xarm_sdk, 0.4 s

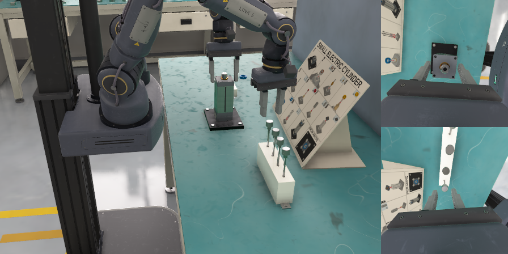R 459 -304 184, 0 0 -100, -98 -20 0, 35. L 390 5 158, -1 -28 -96, -100 1 1, 69. Base. Camera 136 -1270 680, 9 87 -48, 99 -11 -1
right.set_servo_cartesian([459.4, -304.0, 184.3, 180.0, 0.2, -78.6])
right.set_gripper_position(269)
left.set_servo_cartesian([389.9, 5.0, 157.9, 179.7, -16.1, -90.2])
left.set_gripper_position(536)
base.move(0.0, 0.0, 0.0)

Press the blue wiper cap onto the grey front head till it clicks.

right.set_servo_cartesian([459.1, -304.1, 184.4, 180.0, 0.2, -78.6])
left.set_servo_cartesian([389.9, 5.2, 180.7, 179.6, -16.3, -90.2])
base.move(0.1, 0.1, 0.0)
